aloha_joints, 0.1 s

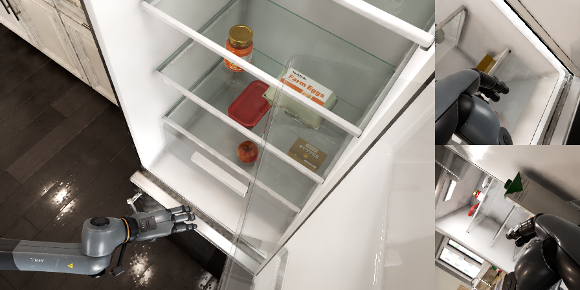R joints 11 17 1 136 -84 65 -119, 319 -9 1358, -47 87 15, 88 47 2, 96, tips 17 -13 122, 29 106 124, 6 107 125, -18 107 121. L joints -36 38 -1 122 -7 -32 40, 430 429 905, 32 19 -93, -93 -12 -34, 96, tips 17 13 122, 29 -106 123, 6 -107 124, -18 -107 121. Torso joints 741. Camera 482 160 1894, 10 46 -88, 99 -14 4
[-0.627, 0.666, -0.017, 2.121, -0.124, -0.561, 0.702, 1.00, 0.017, 0.013, 0.122, 0.029, -0.106, 0.123, 0.006, -0.107, 0.124, -0.018, -0.107, 0.121, 0.190, 0.296, 0.014, 2.381, -1.466, 1.134, -2.072, 1.00, 0.017, -0.013, 0.122, 0.029, 0.106, 0.124, 0.006, 0.107, 0.125, -0.018, 0.107, 0.121, 0.741]

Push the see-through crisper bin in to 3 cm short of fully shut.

done
